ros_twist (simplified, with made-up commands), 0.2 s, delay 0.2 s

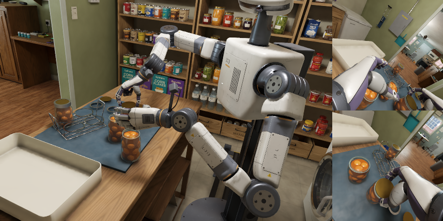R 512 -207 138, 5 11 -99, 98 -22 2, 64, tips 15 7 124, 24 86 126, 6 85 126, -10 41 63, -22 39 57. L 526 24 227, 26 -93 -26, -96 -27 0, 95, tips 15 9 124, 21 -101 126, 4 -102 126, -13 -103 122, -28 -101 104. Base. Camera 612 801 623, -24 -86 -45, -97 23 8

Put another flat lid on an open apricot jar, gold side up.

right_twist: {linear: {x: 0.000, y: 0.000, z: 0.000}, angular: {x: 0.00, y: 0.00, z: 0.00}}
right_gripper: {position: 0.069}
right_thumb: {thumb_x: 0.001, thumb_y: -0.022, thumb_z: 0.000}
right_index: {index_x: 0.000, index_y: 0.015, index_z: 0.000}
right_middle: {middle_x: 0.000, middle_y: 0.024, middle_z: 0.001}
right_ring: {ring_x: 0.000, ring_y: 0.000, ring_z: 0.000}
right_little: {little_x: 0.000, little_y: 0.000, little_z: 0.000}
left_twist: {linear: {x: 0.000, y: 0.000, z: 0.000}, angular: {x: 0.00, y: 0.00, z: 0.00}}
left_gripper: {position: 0.095}
left_thumb: {thumb_x: 0.000, thumb_y: 0.000, thumb_z: 0.000}
left_index: {index_x: 0.000, index_y: 0.000, index_z: 0.000}
left_middle: {middle_x: 0.000, middle_y: 0.000, middle_z: 0.000}
left_ring: {ring_x: 0.000, ring_y: 0.000, ring_z: 0.000}
left_little: {little_x: 0.000, little_y: 0.000, little_z: 0.000}
cmd_vel: {linear: {x: 0.000, y: 0.000}, angular: {z: 0.00}}
